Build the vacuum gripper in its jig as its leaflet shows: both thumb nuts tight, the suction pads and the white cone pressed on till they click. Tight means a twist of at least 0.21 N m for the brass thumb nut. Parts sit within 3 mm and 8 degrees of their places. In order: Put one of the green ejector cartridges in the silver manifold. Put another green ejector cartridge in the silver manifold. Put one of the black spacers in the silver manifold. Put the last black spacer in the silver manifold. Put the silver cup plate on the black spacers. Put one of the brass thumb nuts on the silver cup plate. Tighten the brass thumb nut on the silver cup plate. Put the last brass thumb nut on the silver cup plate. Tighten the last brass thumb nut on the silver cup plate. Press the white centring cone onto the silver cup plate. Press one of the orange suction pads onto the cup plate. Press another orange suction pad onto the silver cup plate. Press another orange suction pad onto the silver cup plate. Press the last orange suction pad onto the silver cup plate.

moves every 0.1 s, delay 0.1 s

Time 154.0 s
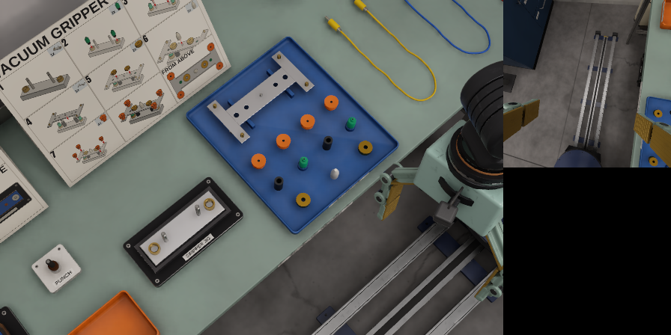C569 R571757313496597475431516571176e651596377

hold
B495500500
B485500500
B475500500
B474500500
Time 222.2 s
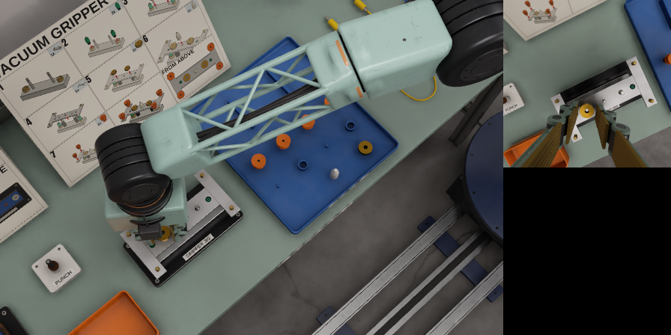C569 R462798333500600500598500519036e571686369

R500500500500461500500
R500499500500461500500
R500500500500461500500
R500500500500461500500
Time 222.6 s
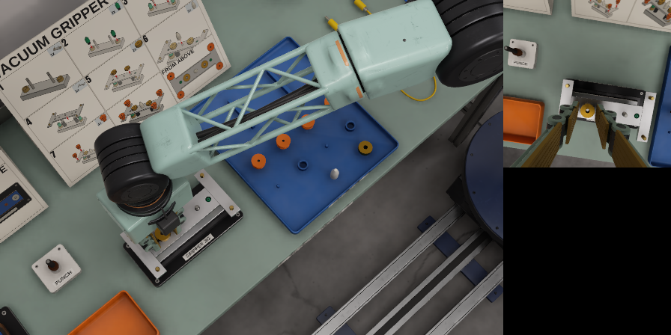C569 R461798333500600500570500572036e571687369

R500500500500461500500
R500500500500461500500
R500500500500461500500
R500500500500468500500
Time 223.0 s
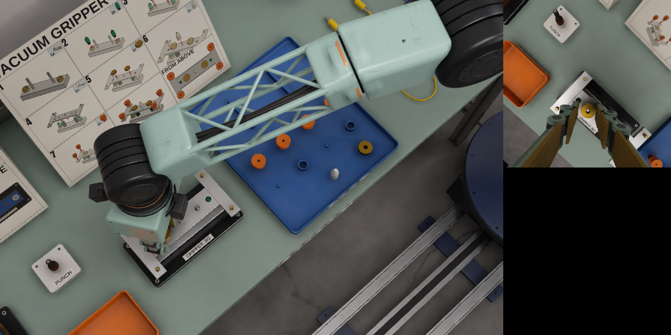C569 R461798333500600500516500599036e571687369

R500501500500484500500
hold
hold
R500500500500501500479
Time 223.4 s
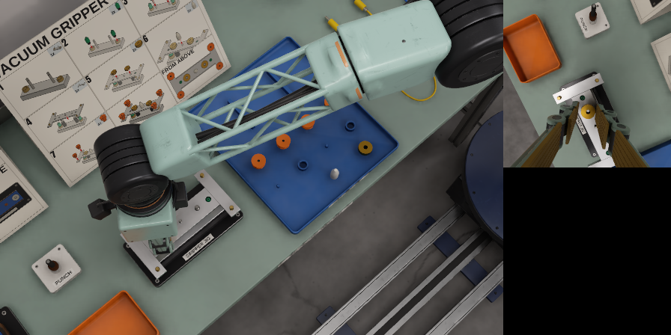C569 R461798333500600500486500599036e571687368

hold
hold
hold
R500500499500507500500
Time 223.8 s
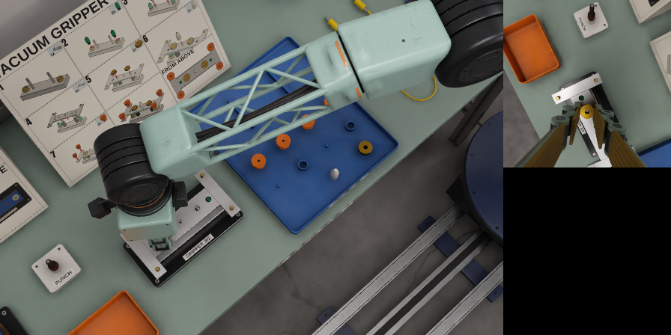C569 R461798333500600500487500599026e571687369

R500500499500523500500
R500500499500536500500
R500500499500540500500
R500499499500539500500
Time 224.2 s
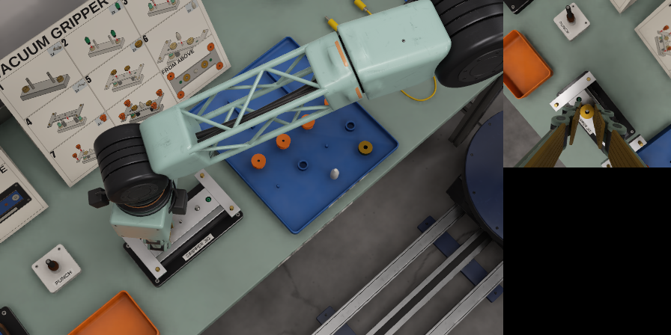C569 R461798333500600500518500598026e571687369

R500499499500539500500
R500499499500540500500
R500499499500540500500
R500499499500540500500
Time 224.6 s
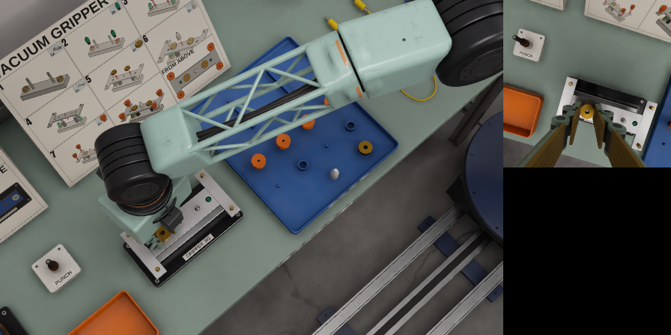C569 R461798333500600500570500571026e571686369

R500499499500540500500
R500499499500539499500
R500499499500539499500
R500499499500539500500
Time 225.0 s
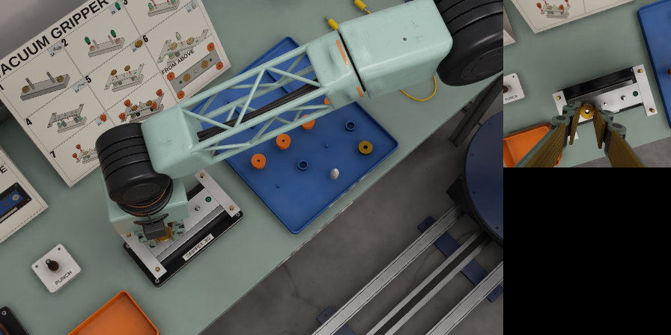C569 R461798333500600500598500518026e571686369

R501499499500539500500
R501499499500540500500
R501499499500540499500
R501499499499539499500
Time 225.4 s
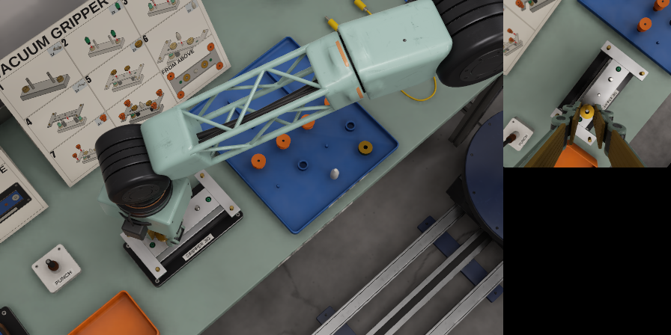C569 R461798333500600500591501459026e571686369

R501499500499539500500
R501499500499539500500
R501499499500540499500
R501499499500540499500
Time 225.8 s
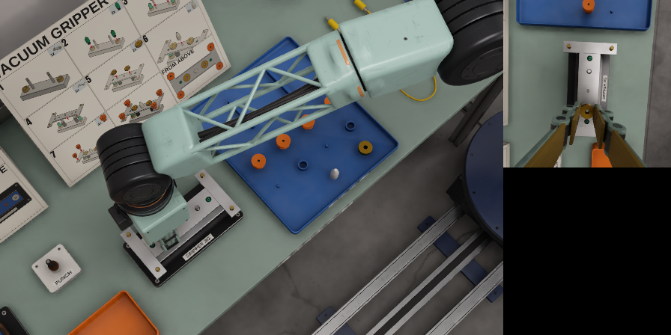C569 R461798333499600500552501415026e571686369

R501499499499539499500
R501499499499539500500
R501499499499539500500
R501499499500539500500
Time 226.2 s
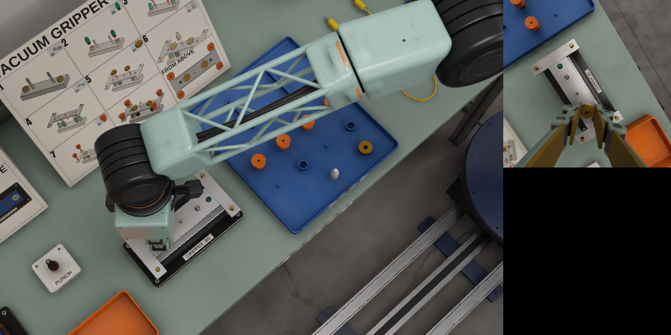C569 R461798333500600500494500400026e571686369

R501499499499539499500
R500499499499540499500
R500499499499540500500
R500499499500539500500
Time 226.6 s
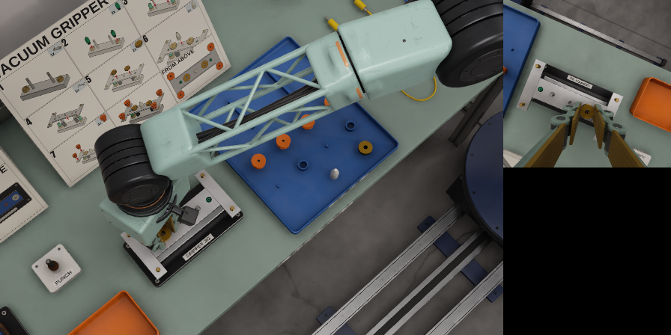C569 R461798333500600500438500421026e571687369

R500499499500539500500
R500499499500539499500
R500499499500540499500
R500499499500540499500
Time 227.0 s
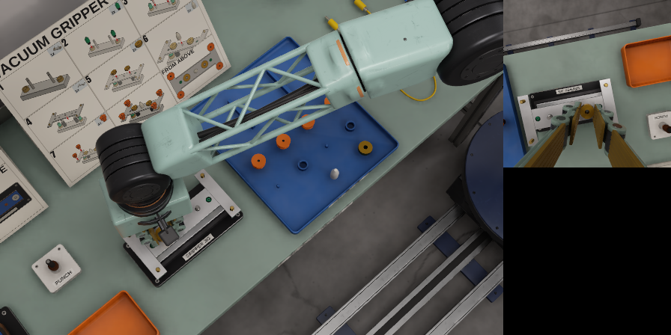C569 R461798333500600500405500470026e571686369

R500499499500539500500
R500499499499539500500
R500499499500539500500
R500499499500540500500
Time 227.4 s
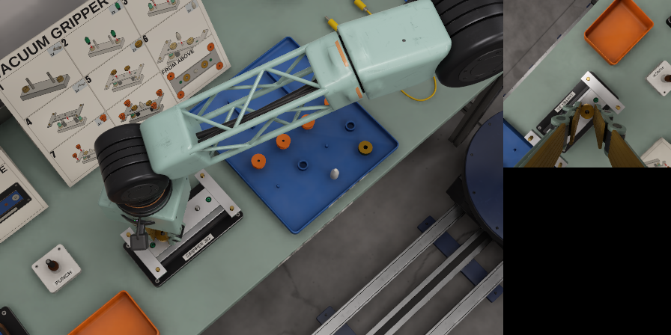C569 R461798333500600500405500530026e571687369

R500499498500540500500
R500499499499539500500
R500499499499531500500
R500499499500516500500
